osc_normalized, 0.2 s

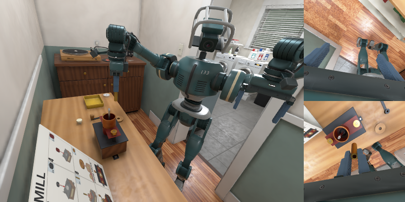R 534 -191 281, 0 -1 -100, -68 -73 1, 15. L 357 312 316, 0 0 -100, 0 -100 0, 110. Base. Camera 913 221 529, -76 -45 -47, -56 82 13

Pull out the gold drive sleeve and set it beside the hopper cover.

[-0.160, -0.040, -0.231, 0.000, 0.001, -0.261, 1.00, 0.000, 0.000, 0.000, 0.000, 0.000, 0.000, -1.00, 0.000, 0.000, 0.000]
